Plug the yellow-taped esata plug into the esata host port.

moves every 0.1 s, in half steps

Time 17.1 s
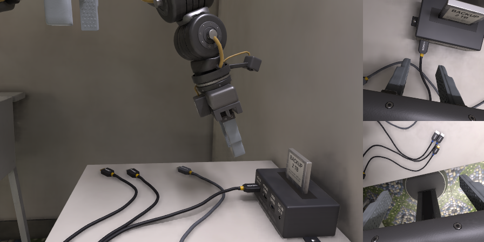C515 R474493329500600500509500400110e446407272 L529546379535594502508499400042e464459418

done
